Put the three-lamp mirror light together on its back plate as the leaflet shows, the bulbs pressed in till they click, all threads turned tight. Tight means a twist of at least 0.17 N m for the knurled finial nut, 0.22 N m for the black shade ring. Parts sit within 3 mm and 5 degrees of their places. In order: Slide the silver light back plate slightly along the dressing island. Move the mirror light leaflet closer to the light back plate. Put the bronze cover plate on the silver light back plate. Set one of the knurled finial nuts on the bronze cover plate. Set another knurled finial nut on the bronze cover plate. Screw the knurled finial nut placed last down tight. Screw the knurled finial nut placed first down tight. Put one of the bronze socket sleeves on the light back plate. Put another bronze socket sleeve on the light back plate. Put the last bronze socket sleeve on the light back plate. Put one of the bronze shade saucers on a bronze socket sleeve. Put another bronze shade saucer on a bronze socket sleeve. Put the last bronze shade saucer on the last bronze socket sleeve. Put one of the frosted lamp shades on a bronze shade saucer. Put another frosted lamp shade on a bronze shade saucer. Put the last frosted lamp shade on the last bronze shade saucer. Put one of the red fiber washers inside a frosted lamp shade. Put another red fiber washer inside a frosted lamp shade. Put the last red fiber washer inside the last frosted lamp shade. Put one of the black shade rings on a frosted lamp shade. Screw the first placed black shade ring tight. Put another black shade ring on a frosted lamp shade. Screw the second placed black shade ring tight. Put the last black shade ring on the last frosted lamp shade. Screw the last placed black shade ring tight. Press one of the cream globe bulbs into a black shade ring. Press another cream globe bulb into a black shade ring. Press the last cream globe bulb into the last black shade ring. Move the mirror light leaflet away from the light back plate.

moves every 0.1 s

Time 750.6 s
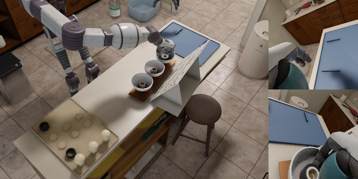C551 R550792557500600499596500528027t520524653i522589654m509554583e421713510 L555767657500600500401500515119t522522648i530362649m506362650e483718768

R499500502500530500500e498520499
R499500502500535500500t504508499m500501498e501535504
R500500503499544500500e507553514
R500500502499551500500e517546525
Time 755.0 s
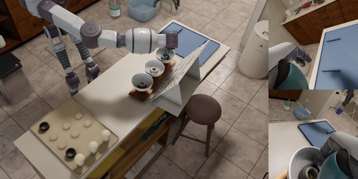C551 R550792558500600499525501597029t520522653i522590655m509554591e437731530 L555767657500600500401500515119t522522648i530362649m506362650e483718768

R498500500500539500500m500500496
R498499501500541499500t503511499i501491499m500500496e465486457
R498500502501538499500t503509499i501490498m500500496
R498499501501534499500t503510499m500500496e479476476
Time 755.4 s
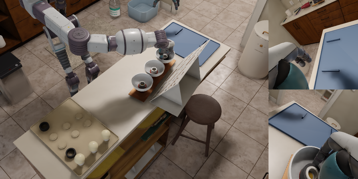C551 R550792557499600499567501574028t519524653i522590655m509554586e424726514 L555767657500600500401500515119t522522648i530362649m506362650e483718768

R498499502501531499500m500500496
R499499502501530499500
R499500502501530499500t504509499m500500496
R499500503500530500500e499478498
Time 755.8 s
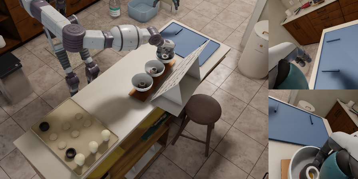C551 R550792557500600500594500533028t519524653i522590654m509554581e421714510 L555767657500600500401500515119t522522648i530362649m506362650e483718768

R499499503500529500500e499497499
R499500503500530500500m500501499e499516499
R500500503499536500500e502534504
R500500504499543500500e507551512
